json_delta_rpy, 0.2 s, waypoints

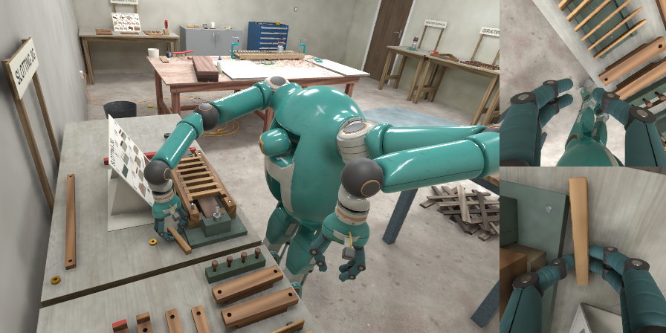R 515 39 20, -15 4 -99, 96 26 -14, 17, tips 0 -18 146, 12 16 147, -12 15 147. L 259 469 213, 0 0 -100, 76 -65 0, 25, tips 0 22 146, 12 -21 147, -12 -21 146. Base. Camera 653 785 721, -40 -76 -51, -90 42 8

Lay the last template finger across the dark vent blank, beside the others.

{"right": {"position": {"x": -0.2, "y": 0.0, "z": -0.3}, "grip": 0.00, "thumb": {"thumb_x": 0.0, "thumb_y": 17.0, "thumb_z": -7.0}, "index": {"index_x": 0.0, "index_y": -12.0, "index_z": -5.0}, "middle": {"middle_x": 0.0, "middle_y": -9.0, "middle_z": -4.0}}, "left": {"position": {"x": -0.1, "y": 0.1, "z": 0.2}, "thumb": {"thumb_x": 0.0, "thumb_y": -0.1, "thumb_z": -0.4}, "index": {"index_x": 0.0, "index_y": 0.1, "index_z": 0.1}, "middle": {"middle_x": 0.0, "middle_y": 0.5, "middle_z": -0.1}}, "base": {"forward": -0.1, "left": -0.1, "turn_left": 0.0}}
